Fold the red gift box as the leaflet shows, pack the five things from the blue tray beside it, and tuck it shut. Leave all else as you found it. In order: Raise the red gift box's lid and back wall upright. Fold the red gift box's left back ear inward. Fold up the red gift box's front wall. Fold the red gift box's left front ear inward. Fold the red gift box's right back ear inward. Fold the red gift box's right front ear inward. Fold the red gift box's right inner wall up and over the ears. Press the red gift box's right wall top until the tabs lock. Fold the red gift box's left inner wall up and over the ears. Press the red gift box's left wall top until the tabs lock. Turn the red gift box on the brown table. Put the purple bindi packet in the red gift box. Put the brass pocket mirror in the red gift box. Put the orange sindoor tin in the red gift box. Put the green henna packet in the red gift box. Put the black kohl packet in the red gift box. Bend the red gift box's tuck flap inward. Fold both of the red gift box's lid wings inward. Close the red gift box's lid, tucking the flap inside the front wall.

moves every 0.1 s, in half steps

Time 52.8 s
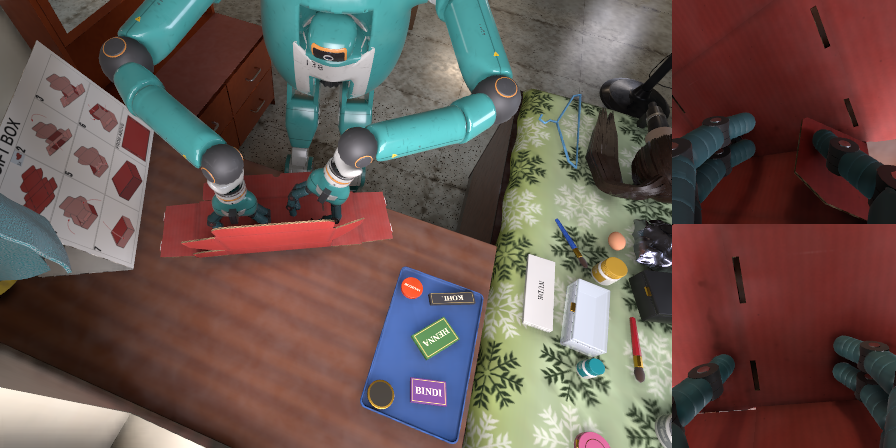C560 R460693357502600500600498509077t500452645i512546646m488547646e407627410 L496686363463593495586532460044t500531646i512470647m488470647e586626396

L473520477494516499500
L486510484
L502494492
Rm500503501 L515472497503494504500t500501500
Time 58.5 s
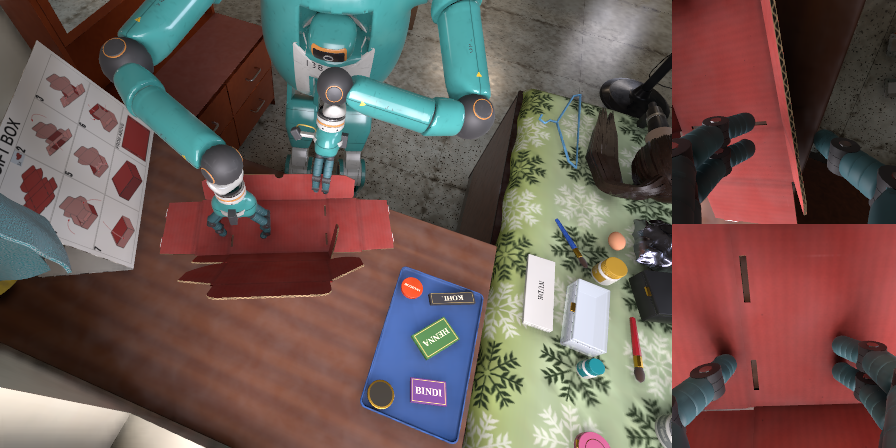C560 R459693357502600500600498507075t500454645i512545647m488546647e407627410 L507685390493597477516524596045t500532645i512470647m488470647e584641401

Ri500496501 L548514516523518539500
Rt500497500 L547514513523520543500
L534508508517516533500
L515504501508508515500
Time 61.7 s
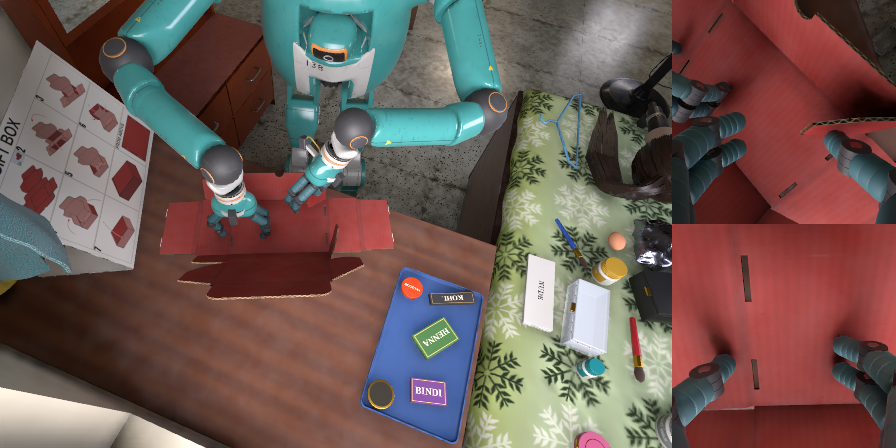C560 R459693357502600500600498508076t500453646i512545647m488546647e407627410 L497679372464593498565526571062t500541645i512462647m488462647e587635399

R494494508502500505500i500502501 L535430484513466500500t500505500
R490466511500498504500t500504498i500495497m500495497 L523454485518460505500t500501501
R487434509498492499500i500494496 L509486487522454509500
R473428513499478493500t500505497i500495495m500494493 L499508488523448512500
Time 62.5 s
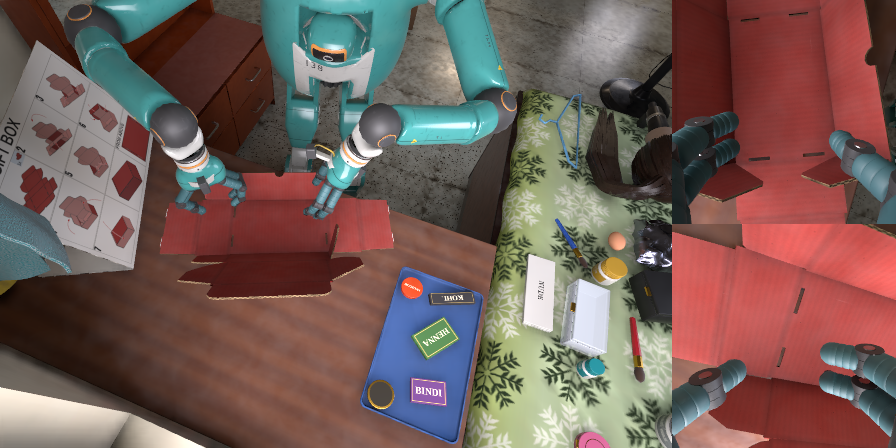C560 R447674362513599500590488542050t500466634i512533634m488532633e392617420 L501671367455589498505504600070t500544646i512457647m488457647e591637401

R455514470492446485500t500498499i500498496m500498497 L478516495
R459538452490448484500t500497502i500497497 L463528497502498501500
R461546444488448485500t500499499 L448542496
R461546444485446486500t500502499 L452558498
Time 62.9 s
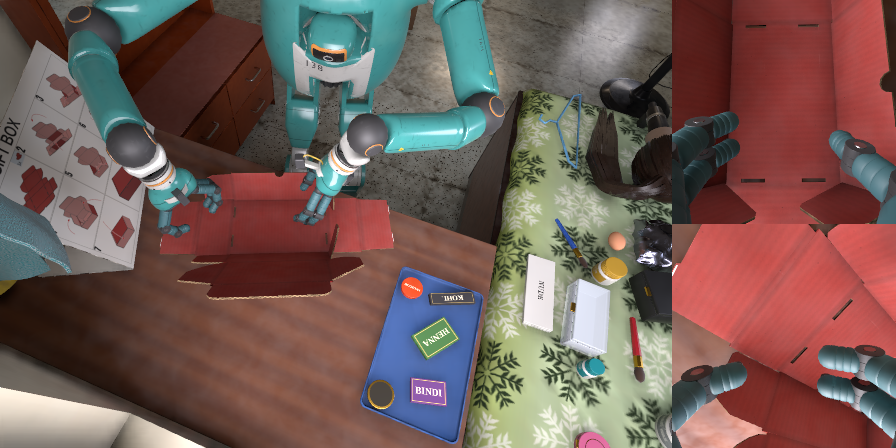C560 R438679353526597500565483574049t500465631i512531630m488531631e392620421 L493677366453588498500502600070t500544646i512457647m488457647e585640401

R459546443485446486500t500503500i500497499m500497499 L472572497
R465542451488454487500t500502499i500499500m500499500 L491576500
R474532462491464491500t500502499i500499500m500498500 L500564500e498522513
R483518476493476496500t500501499i500501501m500501501 L502544501
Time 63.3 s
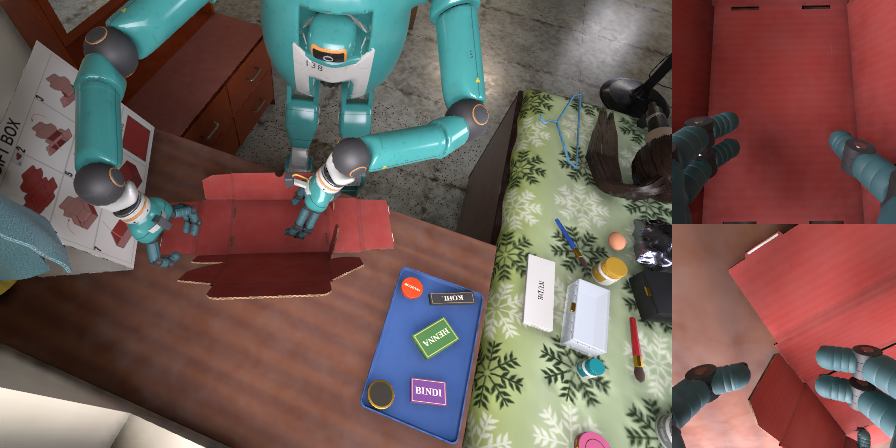C560 R431688343536593503534484593044t500468630i512530630m488529630e399626415 L489692366453588498500502600070t500544646i512457647m488457647e581646403

R492508489m500501500 L500526500
L499520502
Rm500501500 L502522501
R500502500500500500500 L502526501
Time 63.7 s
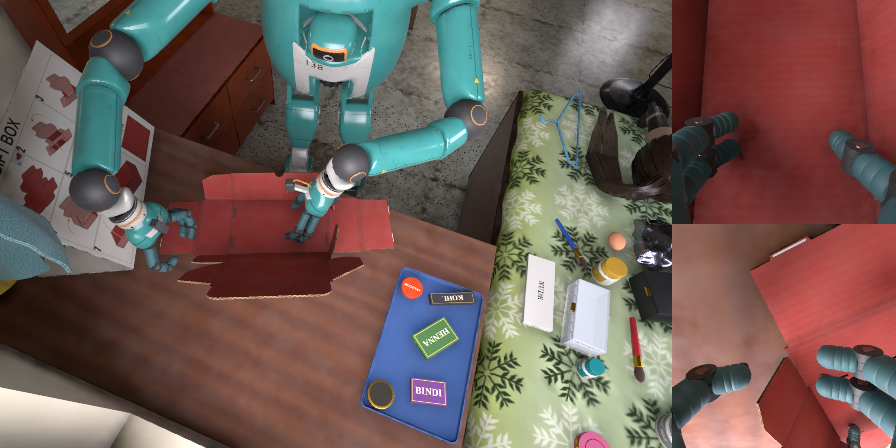C560 R430689342536593502530486595045t500468630i512530631m488530630e401626414 L489695365453588496500504600070t500544646i512457647m488458645e581647404

hold
L502524501504500497500
Lm500498502
hold
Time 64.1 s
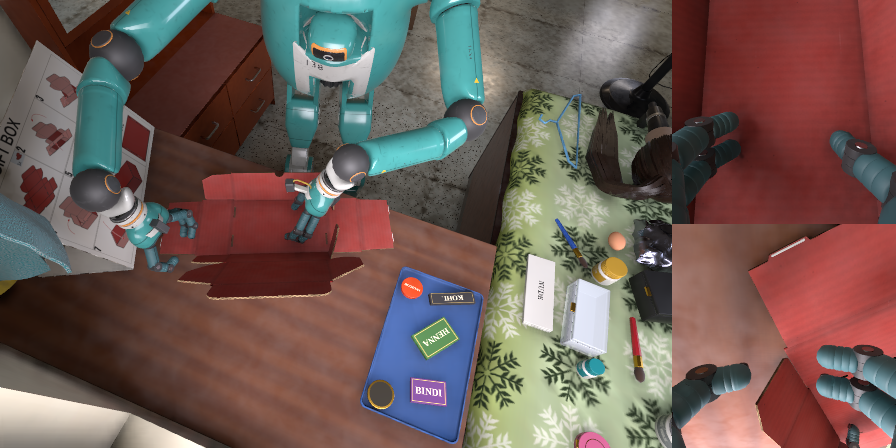C560 R430689342536593503529486595045t500468630i512530631m488530631e401626414 L489695365453588496500504600070t500545645i512457647m488458645e581648404

L503524504
Lm500497503
R498500495 Lt500499501
Lm500497503
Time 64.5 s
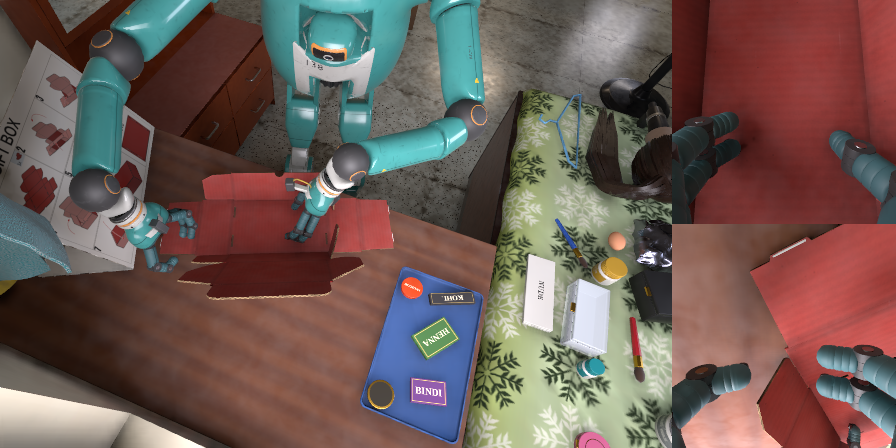C560 R430689342536593502530486595045t500468630i512530631m488530631e401626414 L489695365453588495500505600070t500544646i512457647m488458646e582648404

Lm500496502
hold
hold
R506516480499500497500 Lm500496502
R514528464
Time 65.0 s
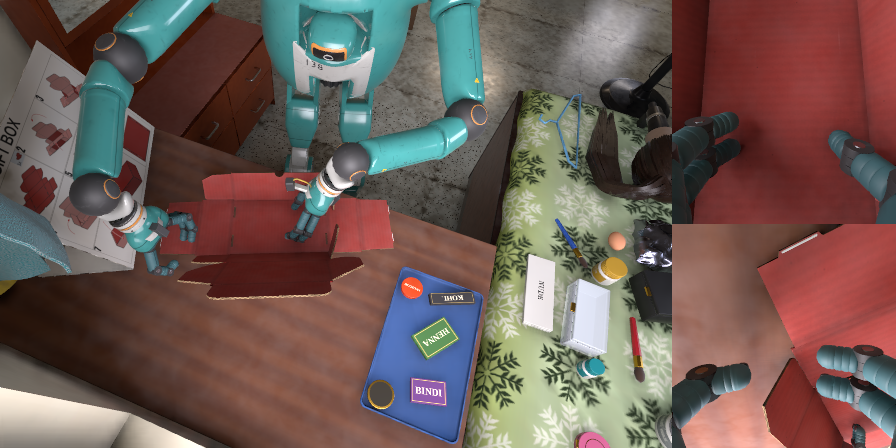C560 R431691339537593502529486595045t500468630i512530631m488530631e403627413 L489695365453588495500505600069t500544646i512457647m488458647e582648404

R537526467 Lm500496502
R556516479 Lm500495502
R560510492498500499500
R553502498500504500500
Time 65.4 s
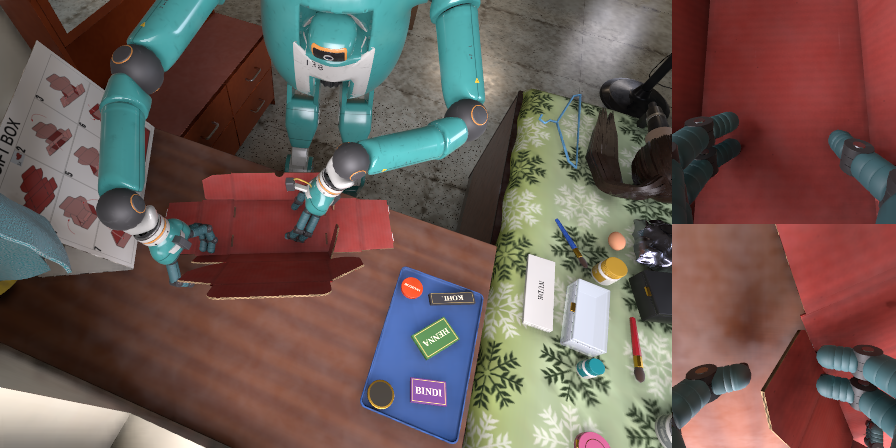C560 R442694336537593502530486595045t500468630i512530631m488530631e411629408 L489695365453588495500505600069t500544646i512457647m488458647e582648404

R530494506507518499500e490494502 Lt500500499
R510488512513534500500 Lm500494501
R499486515513536500500
R500484518513532500500
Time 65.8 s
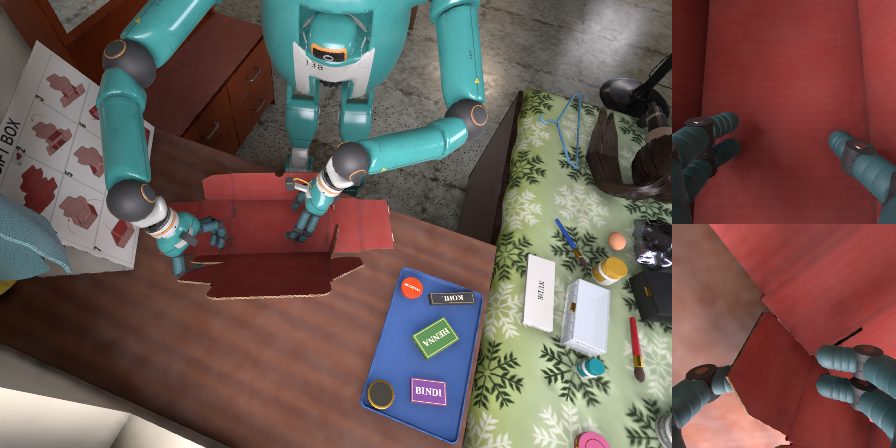C560 R445691339537593501550479584045t500468630i512530631m488530631e408628410 L489695366453588495500506600069t500544645i512457647m488457646e582648404

R500484518513530500500
R503486520513530500500
R507488522512530499500 Lt500501501
R511488522512530499500
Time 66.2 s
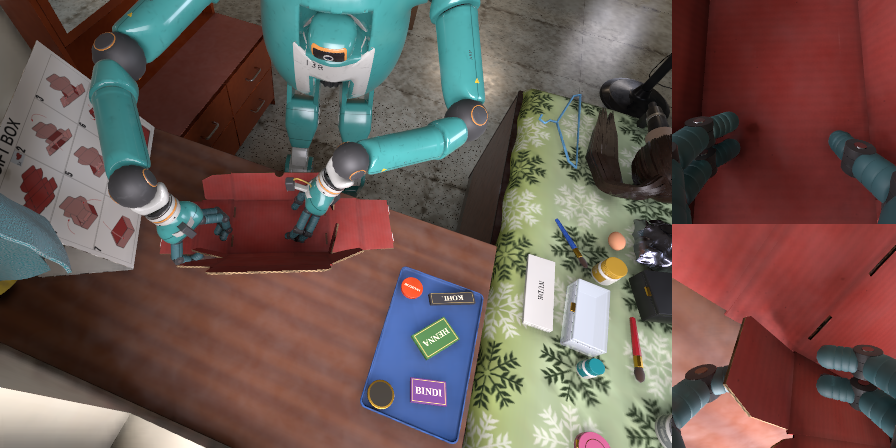C560 R446687344537593501567472568045t500468630i512530631m488530631e402627413 L489695366453588495500505600069t500544645i512457647m488457646e582648404

R514490521514530498500 Lm500494502
R518490522514530498500
R533490532513532500500t500501499 Lm500493502
R547492540512530499500 Lm500493501
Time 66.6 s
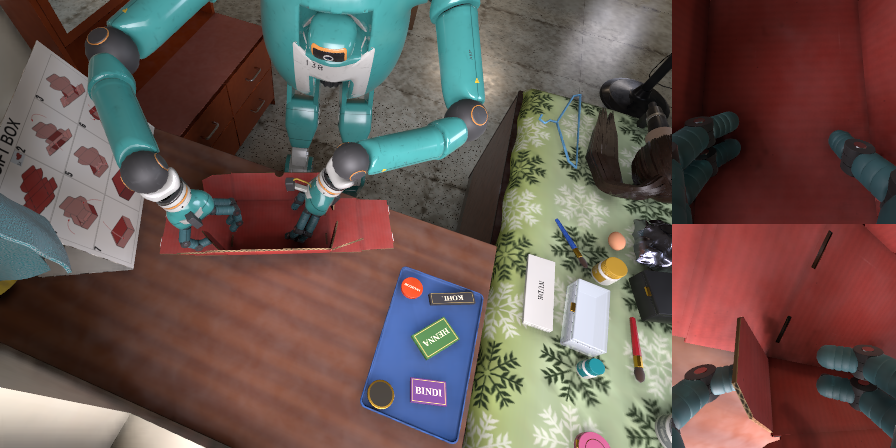C560 R452684350537593502581467548045t500468629i512530631m488530631e398626416 L489695365453588495500505600069t500544645i512457647m488458647e582648404

R558500536e494498504
R561508526500498500500 Lm500492501
R561512513496484500500
R555518501494478499500t500501500
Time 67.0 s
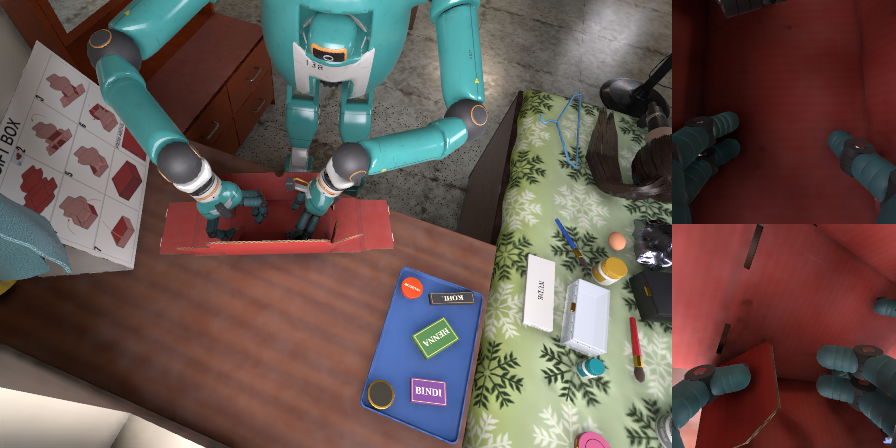C560 R465686356537593502580467551045t500468629i512530631m488530631e399627416 L489695366453588496500505600069t500544645i512457647m488457646e582648404

R546522490492478498500 Lt500502500
R536524482492482498500
R522518484496488500500
R507506490497494501500
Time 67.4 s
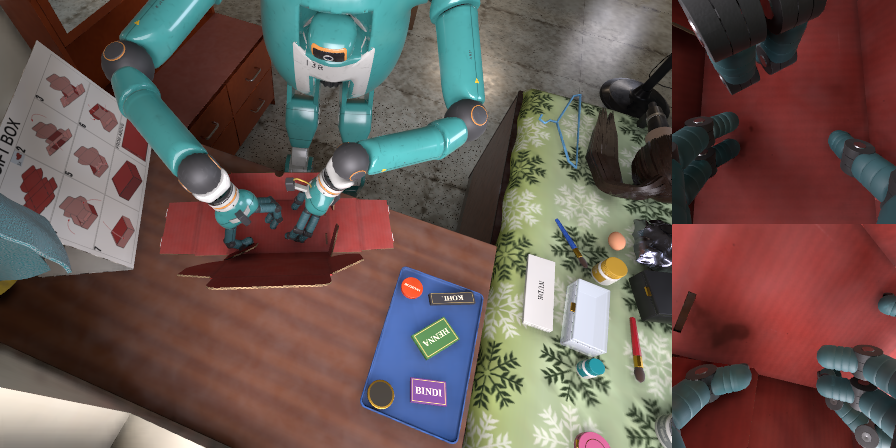C560 R471690353537593502573469561045t500469629i512530631m488530631e405630412 L489695366453588495500505600069t500544645i512457647m488457646e582648404

R490482497500504500500t500500501
R476456499505512498500
R462434499509518500500 Lt500502501
R455422500511524501500 Lm500492502
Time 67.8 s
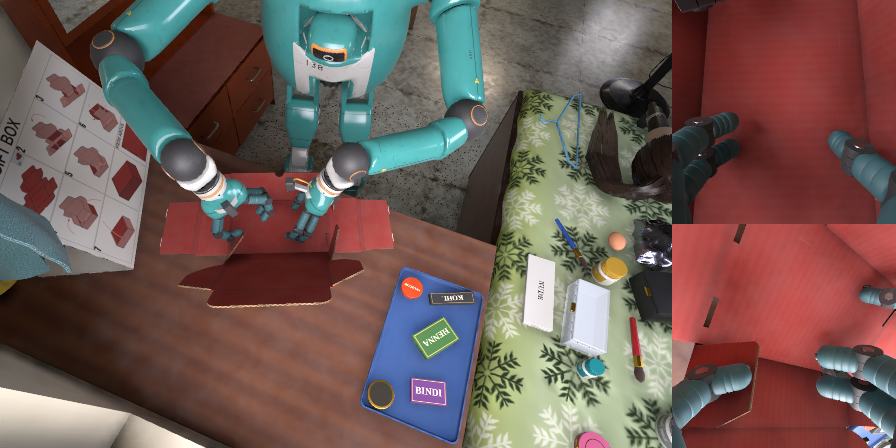C560 R465678353537593502579467552045t500469630i512530631m488530631e402626413 L489695366453588496500505600069t500544646i512457647m488457646e582648404

R456428507512530499500
R460446518513534500500e464462522 Lt500503500m500491501
R466478532520542501500e463474528 Lm500491501
R472504542522550500500
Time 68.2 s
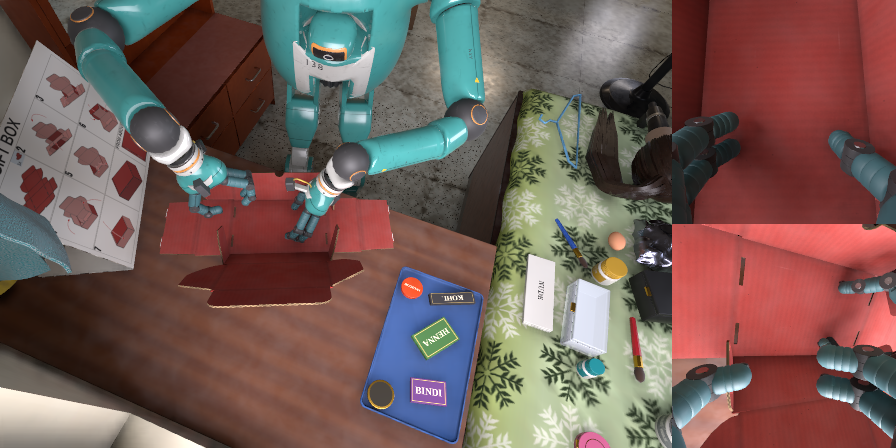C560 R457669359537593502590463523045t500469630i512530631m488530631e394618418 L489695365453588495500505600069t500544646i512457647m488458646e582647404

R475520550522552500500
R475516550522554500500 Lm500491501
R476516551522554500500 Lm500490501
R476516551522554500500
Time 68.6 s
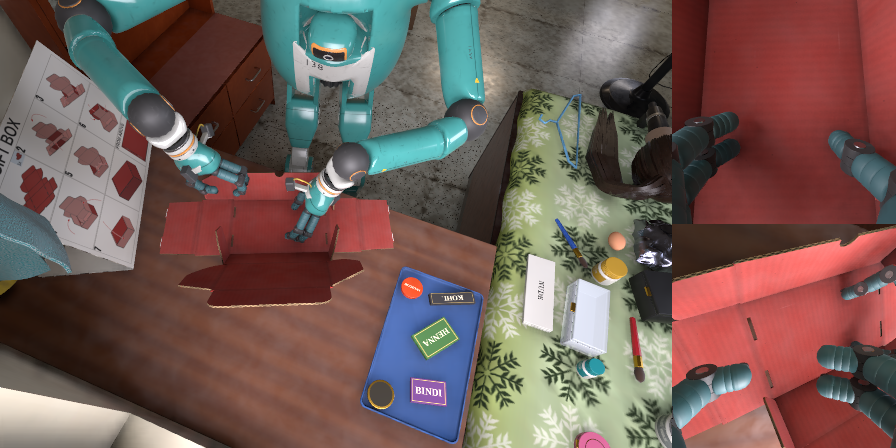C560 R452673371537593501591464480045t500469630i512530631m488530631e386617427 L489695365453588495500505600069t500544646i512457647m488457646e582648404

R475516550524554501500
R475516550524554501500
R475518550522554500500
R475516550522554500500e474474543
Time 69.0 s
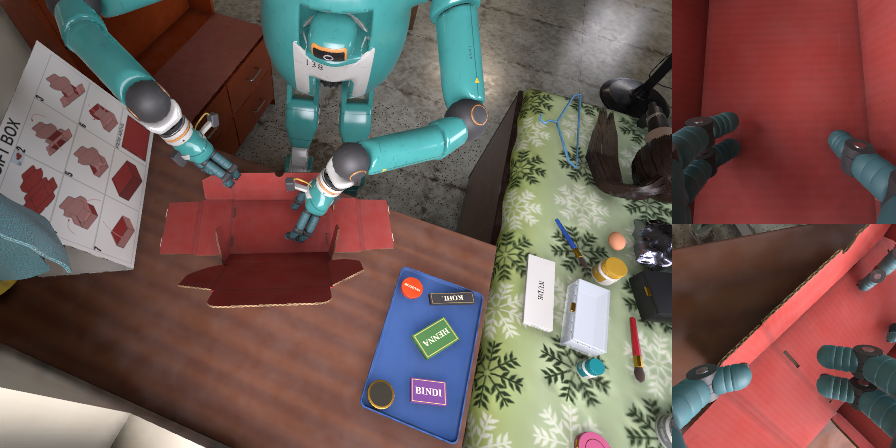C560 R447676382537593501574471440045t500469630i512530631m488530631e379614437 L489695366453588495500505600069t500544645i512457647m488457646e582648404

R475516550522554500500e476470542
R476520546522552500500 Lt500504500m500490501
R482538522520542501500
R488556492515532501500 Lm500489501
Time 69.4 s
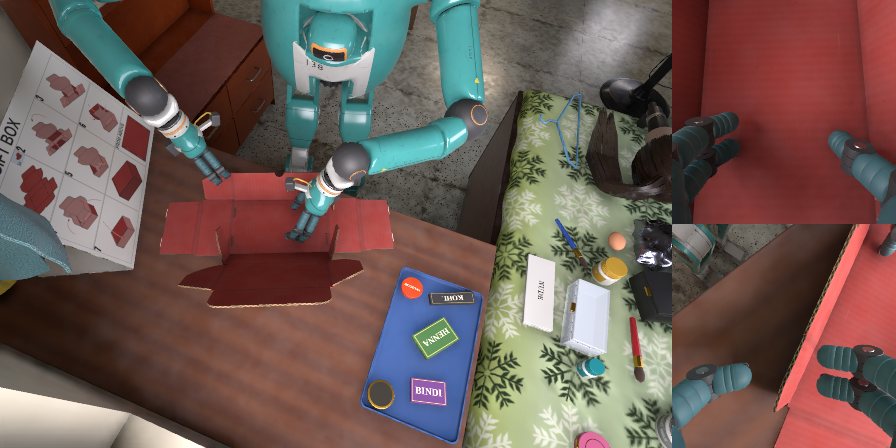C560 R443682389537593502549482414045t500469630i512530631m488530631e375610445 L489695366453588495500505600069t500544645i512457647m488457646e582648404

R493562474509522500500
R497556471506514501500
R498534481
R500512491500502500500
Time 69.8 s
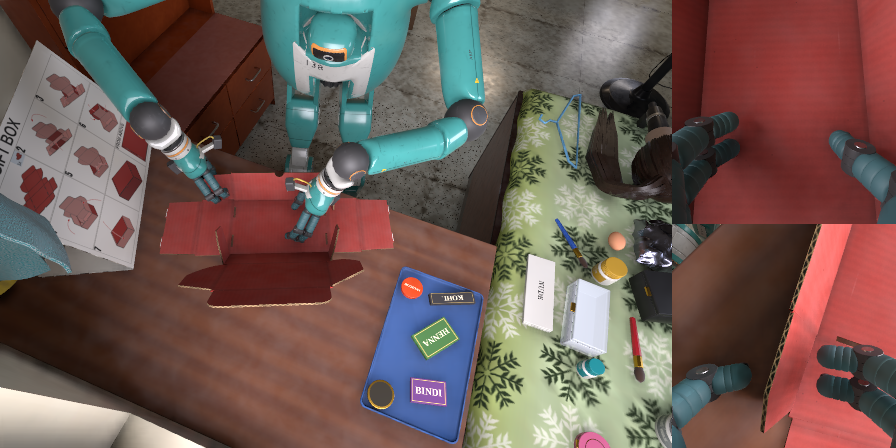C560 R442691385537593503540486410045t500469630i512530631m488530631e377617441 L489695366453588495500505600070t500544645i512457647m488457646e582648404

hold
hold
R499496488493482501500
R500492482487466500500
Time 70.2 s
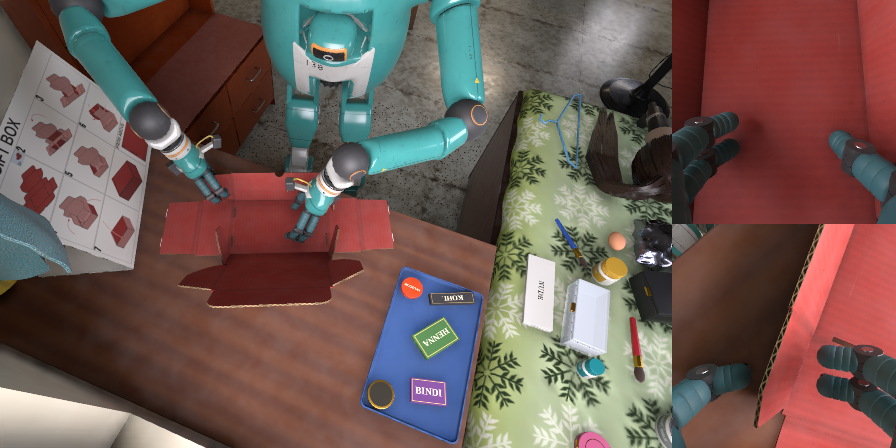C560 R442690384537593502548483414045t500469630i512530631m488530631e377618441 L489695366453588495500505600070t500544645i512457647m488457646e582648404

R503490477485464499500
R504490475487466498500 Lm500488501
R504488475489468499500
R506488476489470499500 Lt500504501
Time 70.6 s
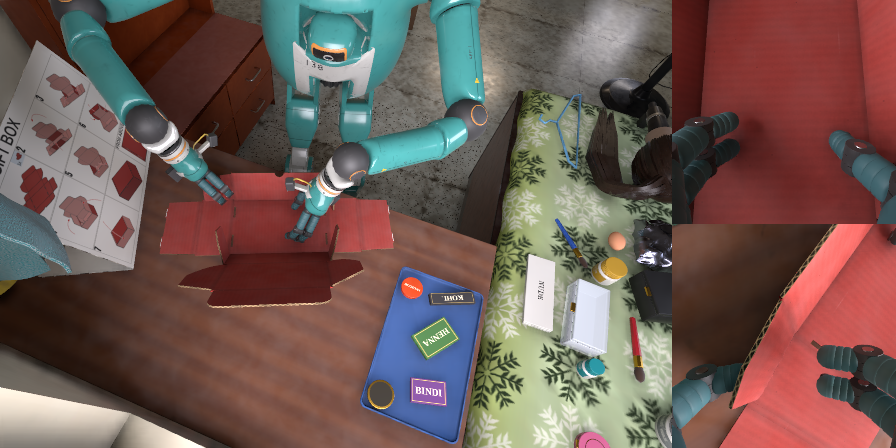C560 R443688379538593502568474431045t500468630i512530631m488530631e379619438 L489695366453588495500505600070t500544645i512457647m488457646e582648404

R509492473487472500500t500500499
R514494473487472500500
R516496472489470499500e514504476
R521496472489470499500
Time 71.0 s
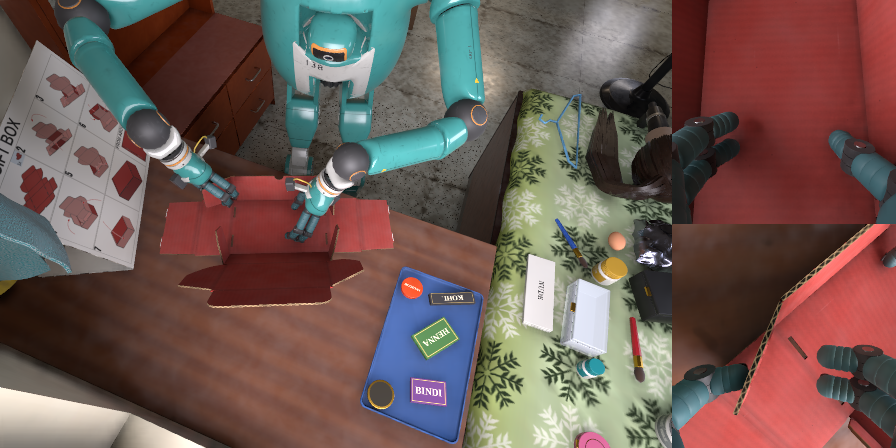C560 R446686374538593502581468450046t500468629i512530631m488530631e382620434 L489695366453588496500505600070t500544646i512457647m488457646e582648404

R535498466487468500500
R550502463487470500500 Lt500504500m500488501
R561508468
R565512477502500501500
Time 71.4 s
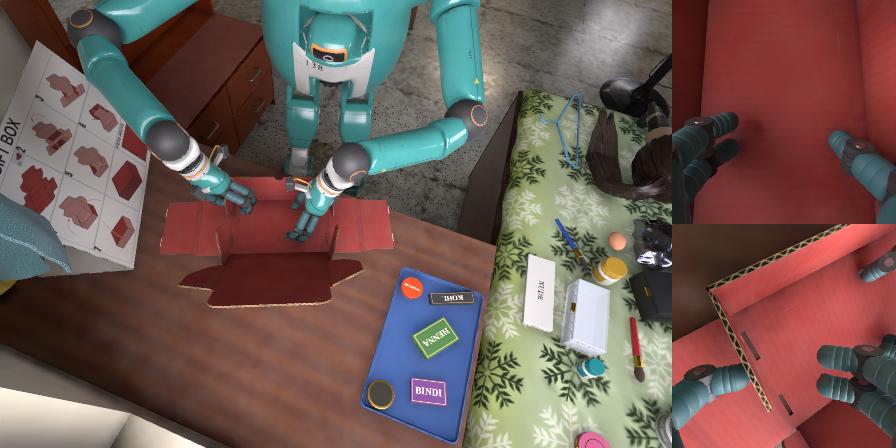C560 R457686368537593502587466466046t500468629i512530631m488530631e388624426 L489695366453588496500505600070t500544646i512457647m488457646e582648404

R563514491507514499500
R555516506509522500500
R543520517509522500500t500501501 Lm500487501
R535520520507518499500 Lt500504500
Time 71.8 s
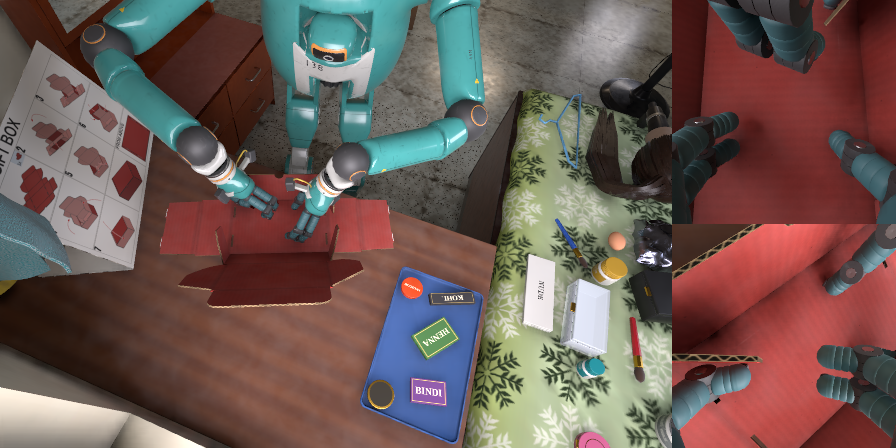C560 R468690369537593502582468452045t500468629i512530631m488530631e394628421 L489695366453588496500505600070t500544646i512457647m488457646e582648404

R520516514504514500500t500501501
R505506507t500501500
R488482501500498500500e488480505
R474458498498492499500
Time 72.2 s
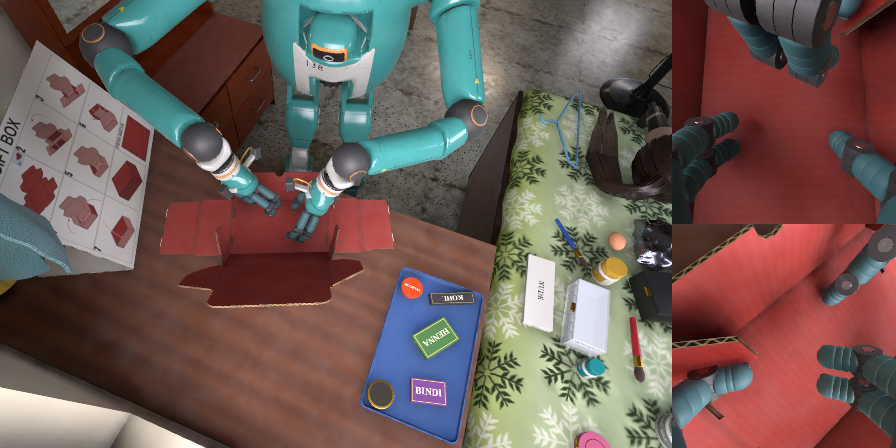C560 R469689371537593502580469449044t500469630i512530631m488530631e394627421 L489695366453588496500505600070t500544646i512457647m488457646e582648404

R459432497494486499500
R447420498494482499500
R437426491492478503500t500499500
R429448484492472507500
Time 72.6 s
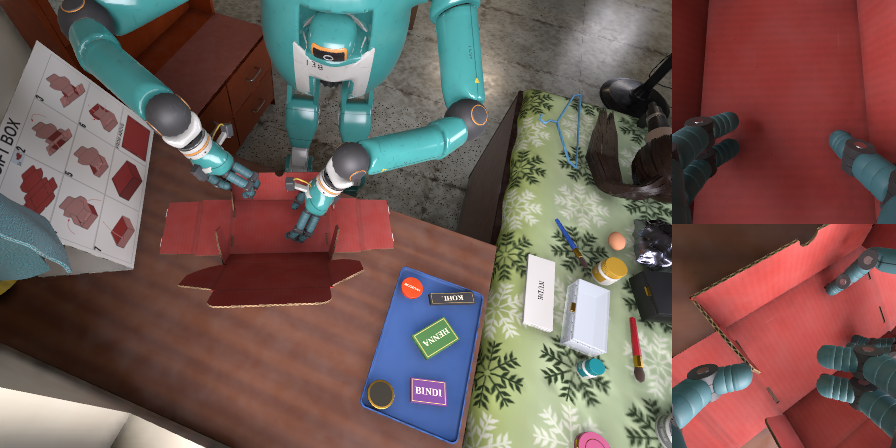C560 R457672371536593502587467464044t500469630i512530631m488530631e387618425 L489695366453588495500505600070t500544646i512457647m488457647e582648404

R418484476490466515500
R407514471489460521500
R402528468489456526500 Lt500503500
R402534468488458523500 Lm500487501
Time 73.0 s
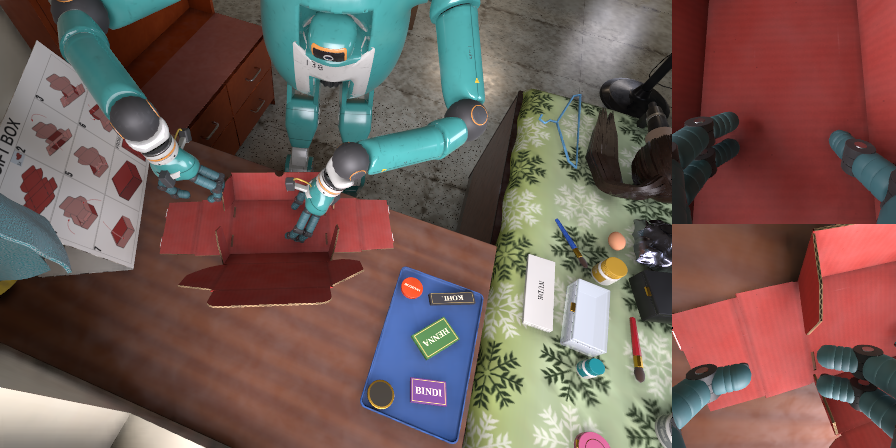C560 R436674365520598502598480495045t500469630i512530631m488530631e385614427 L489695366453588495500505600070t500544646i512457647m488457647e582648404

R412550471492470516500e495502506
R421566475495484511500
R435572478
R452572484
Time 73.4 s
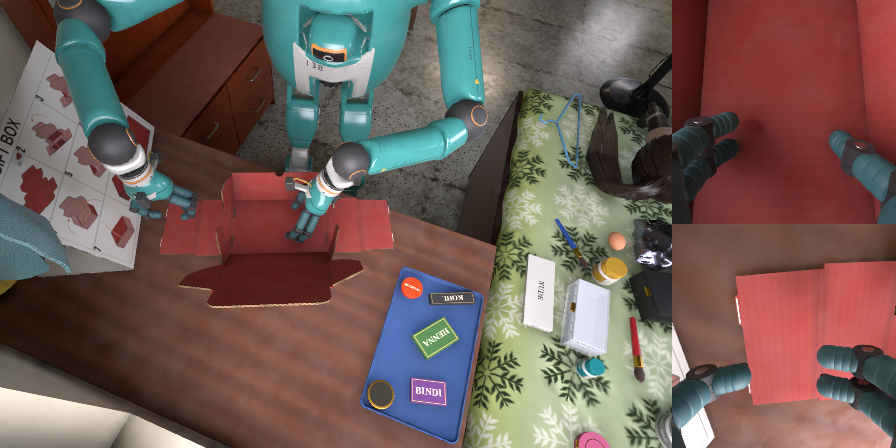C560 R422686361514599501599486506045t500469630i512530631m488530631e385617428 L489695366453588495500505600070t500544645i512457647m488457647e582648404

R473560491
R491540495
R499520497
hold
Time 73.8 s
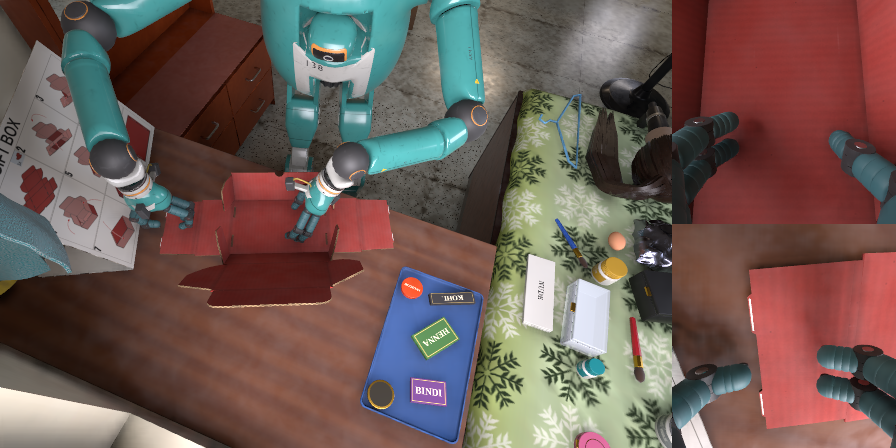C560 R418695360514599500599486505045t500469630i512530631m488530631e386621428 L489695366453588495500505600070t500544645i512457647m488457647e582648404

R499504497
Lt500504500
hold
R499504497
R499506497
R501508498 Lt500503500
